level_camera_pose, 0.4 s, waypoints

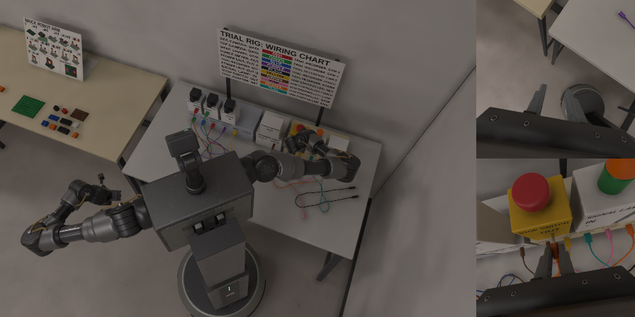R 280 1703 994, 19 87 46, 93 0 -37, 14. L -604 1665 706, 1 93 37, 100 0 -2, 36. Base. Camera 1874, -1 88 48, 100 1 0
R570926499519587546593500463014 L349916426501593537600500498036 B500500500

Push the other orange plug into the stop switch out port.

R571926502518587546593500463000 L349916426501593538600500498036
